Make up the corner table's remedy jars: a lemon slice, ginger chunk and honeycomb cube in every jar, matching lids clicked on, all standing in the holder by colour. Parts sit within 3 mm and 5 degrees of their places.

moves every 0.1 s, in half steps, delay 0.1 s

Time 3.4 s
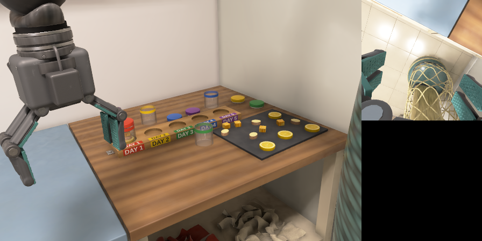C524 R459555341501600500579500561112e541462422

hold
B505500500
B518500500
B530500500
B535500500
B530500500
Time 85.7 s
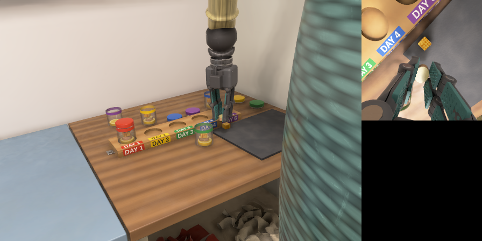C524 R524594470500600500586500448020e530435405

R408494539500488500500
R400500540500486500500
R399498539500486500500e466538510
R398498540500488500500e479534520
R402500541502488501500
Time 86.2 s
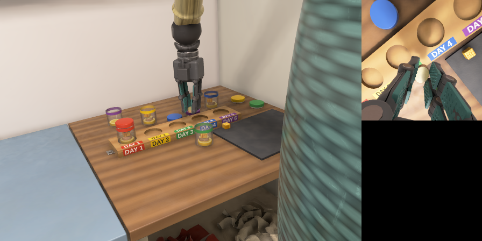C524 R499590480501600499591499459020e519442403

R402500541502488501500e482540526
R400500540502488501500e489542533
R399498541502488501500
R401498542501488503500
R400500540501488503500
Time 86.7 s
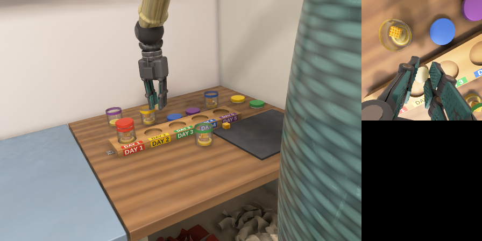C524 R472590492501600500595499469020e513454410

R400500540502488501500
R400500540502486501500
R402500541501486503500
R410506539501488503500
R422514534502490501500
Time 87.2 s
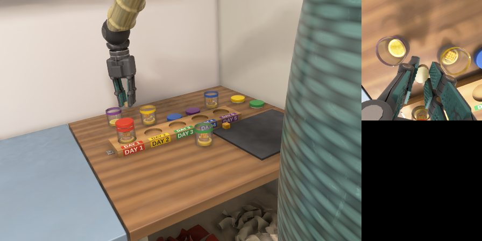C524 R445590503501600500598499481020e506474417

R449522522502494501500
R477522511501496503500
R495512504
hold
hold
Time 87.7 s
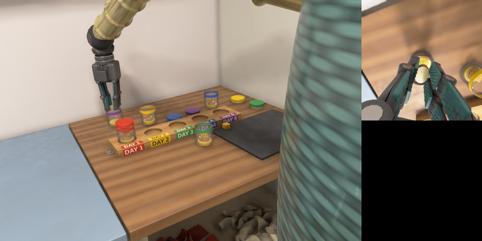C524 R433595508500600500599500487020e503489422

hold
R500502500500500500511
hold
hold
hold
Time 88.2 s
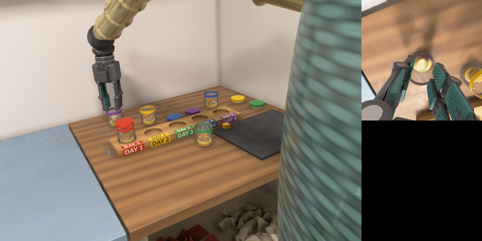C524 R433595508500600500599500487031e503489422

hold
hold
R507490497500498500500
R518480494500494500500
R541478487500490500500
R566486480500488500500
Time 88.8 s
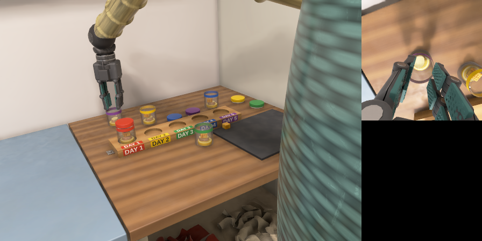C524 R434593508500600500599500489031e504486422

R587494474500484500500
R598498471501482498500
R599500469499482497500
R599500469498482499500
R599500472498482499500
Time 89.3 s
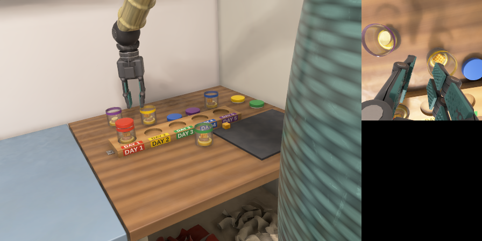C524 R457592501500600501600500504031e513464418

R601502473498482499500
R598504471500482500500
R599506472501482498500
R599508472499482497500
R598512471498482499500
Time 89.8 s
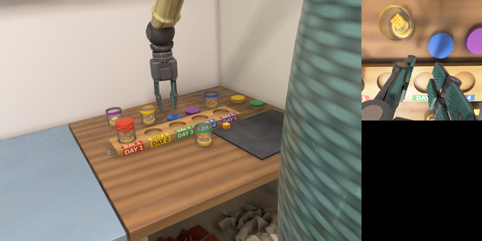C524 R485593493500600501598500521031e527448419

R599512472498482499500e554466512
R599512472499482497500
R598510471501482498500
R597510473500482500500
R590512476498484499500
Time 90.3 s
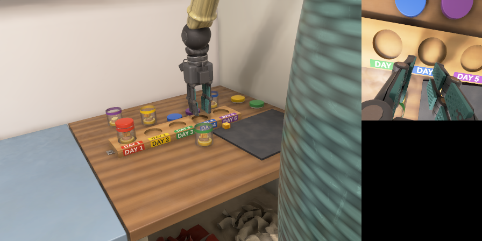C524 R512596485500600501593500538031e543439423

R577516477498486499500
R552518485501488498500
R527516491
R509510496498498499500
hold
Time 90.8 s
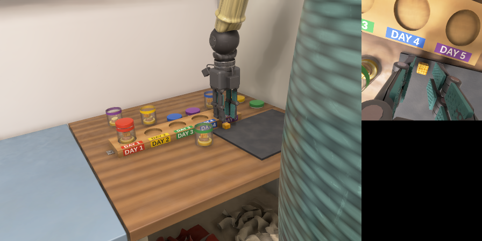C524 R529600480500600501588500548031e555436427

R500500500
hold
R499500497501500498497
R500506500
R502516501
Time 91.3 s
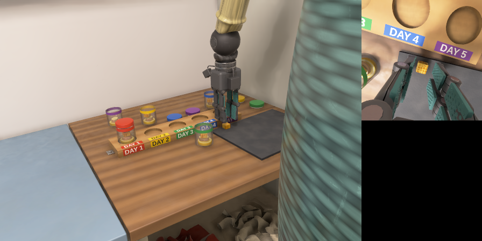C524 R530600480500600500587500548028e554437427

R502528501
R500532500
R500526500
R500514500
R500504500
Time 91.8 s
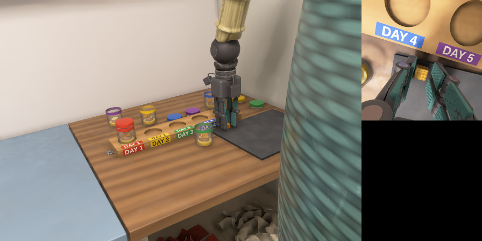C524 R530607480501600500587499548028e553441431

hold
R498500499500498500491
hold
hold
hold
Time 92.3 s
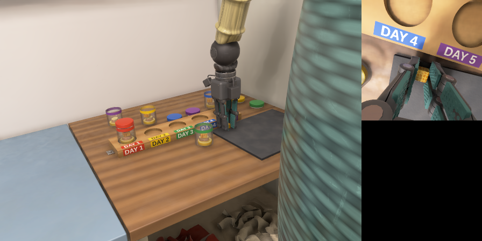C524 R530608480501600500587499549020e553442431

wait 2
R498486499
R492472502
R470460507
R445456513
R418462522
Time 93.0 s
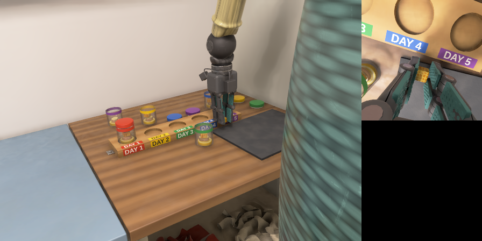C524 R525601481500600500587499549020e552439428

R403474527
R398482529
R398484529
R396482528
R399482527
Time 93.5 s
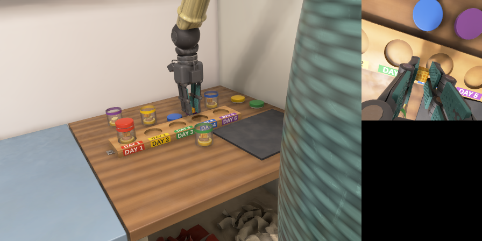C524 R499595489501600500587499549020e539443424

R398482529
R398486529
R396490528
R396494528
R398496529
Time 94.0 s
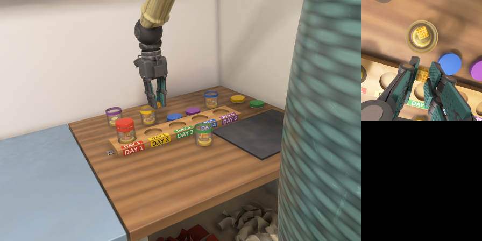C524 R471591497501600500587499549020e526453423

R397498530
R397498530
R398500529
R406506527
R420514523
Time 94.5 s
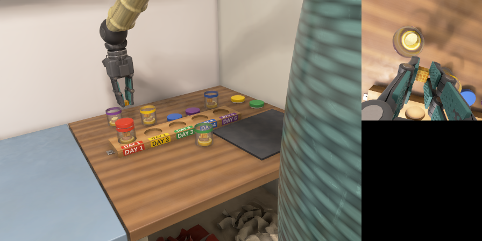C524 R442591505501600500587499549020e513473425

R448520515
R476522509
R495512504
hold
hold
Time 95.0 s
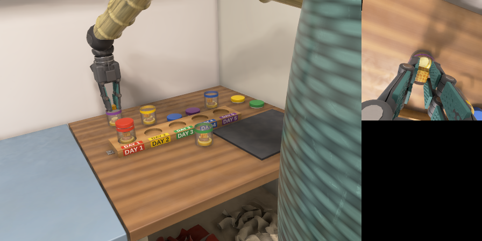C524 R433595508501600500587499549020e508488427

R500500500
R500500500500502500508
R500500500
hold
hold
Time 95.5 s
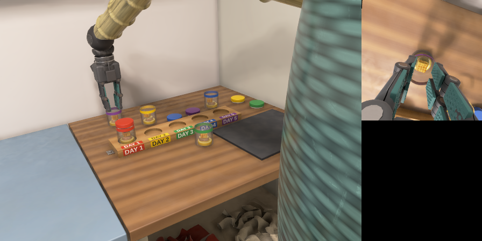C524 R433595508501600500587499549028e508488427

hold
hold
R506490501
R516480505500500500505
R542480512
R570486520500500500508
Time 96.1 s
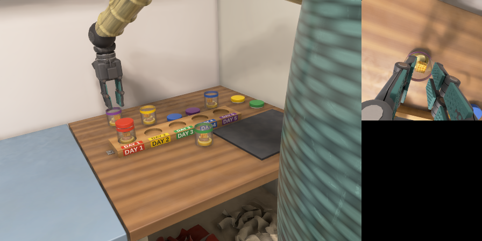C524 R434593508501600500587499549029e509486427

R589492527
R597496529500500500504
R599500530
R599500530500500500504
R602500530
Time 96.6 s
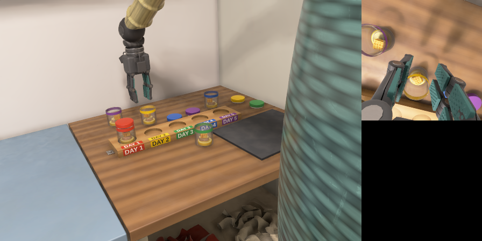C524 R460592516500600500587500549044e520473432

R599498530500500500505
R599498530
R599500530501500498504
R602500530
R599498530498500499504
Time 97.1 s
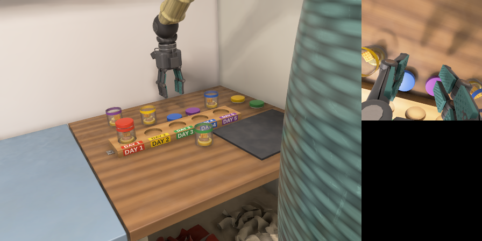C524 R488592524500600501587500549054e535464438

R600500531e553486521
R600500531500500500504
R599500530
R600498529501500498504
R600500529
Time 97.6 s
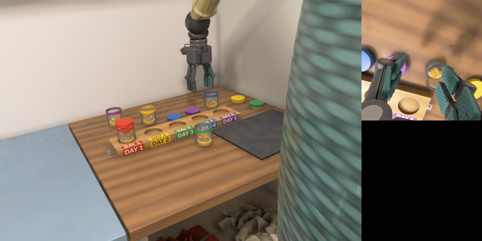C524 R515592533500600500587500549066e551460445

R599500530500500500504
R600506531
R597514529500500500505
R583528525
R567538520
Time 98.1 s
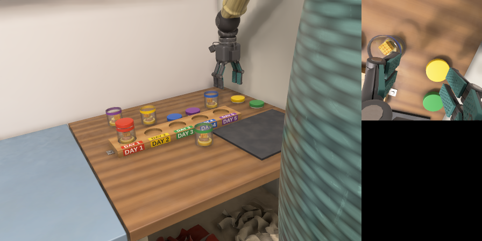C524 R542594541499600500587500549076e568459451

R542536512
R520524505501500498500
R506510501
hold
hold
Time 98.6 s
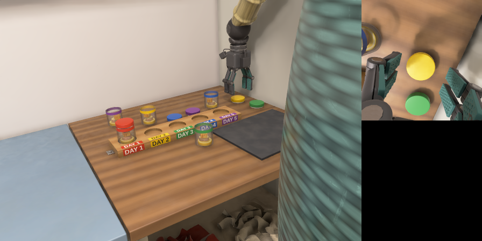C524 R550601544500600500587500549076e574464455

R498508499
R498516499500500500492
R498526499
R500530500
R501526498
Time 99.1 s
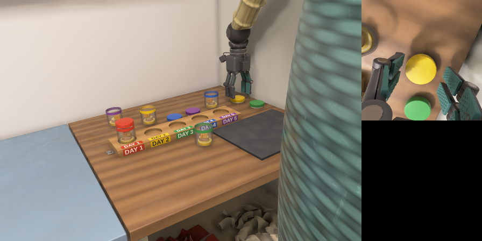C524 R550605544500600500587500549068e573466456

R499518497
R499508497
hold
hold
R500498500500500500478
hold
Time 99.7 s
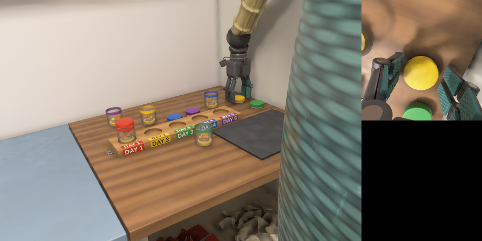C524 R550609543500600500587500549068e573469457

hold
hold
hold
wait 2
R498500499500500500490
hold
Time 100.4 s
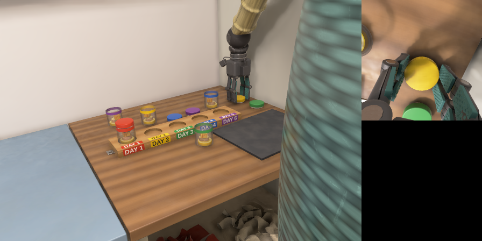C524 R550609544500600500587500549052e573469457

hold
hold
hold
R499488497
R495472497
R485446493
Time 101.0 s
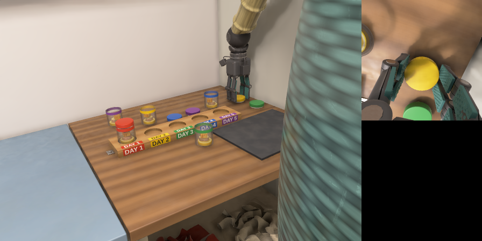C524 R550607543500600500587500549052e573469457

R472430485
R447428475
R427438467
R413460463
R406480458
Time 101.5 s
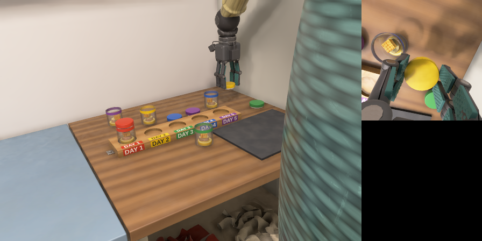C524 R537591538500600500587500549052e568458450

R404492457
R402496456
R402498456
R402498456
R402498456
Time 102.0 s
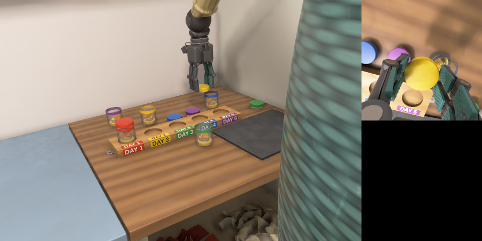C524 R511589526501600500587499549052e552455442

R402498456
R402498456
R404498457
R404498457
R404496457
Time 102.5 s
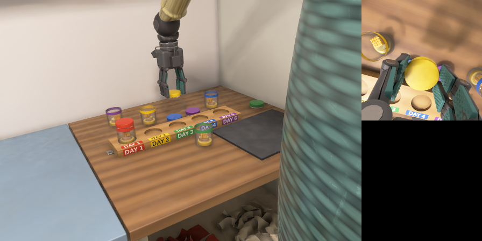C524 R484589515501600500587499549052e536457434

R412498460
R423502464
R445508475
R471510487
R489506495
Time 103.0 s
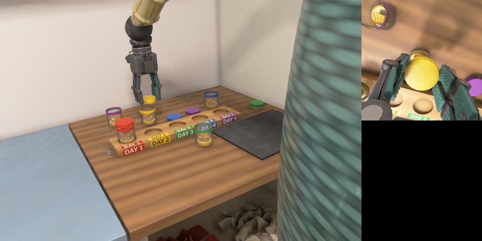C524 R464590506501600500587499549052e523462427

hold
hold
R500510500
R500520500
R501526498
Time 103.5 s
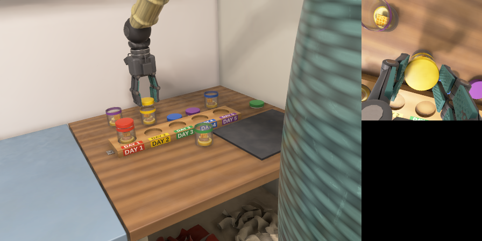C524 R463592505500600500587500549052e522463427

R501524498
R500524500
R500522500
R500530500
R500536500
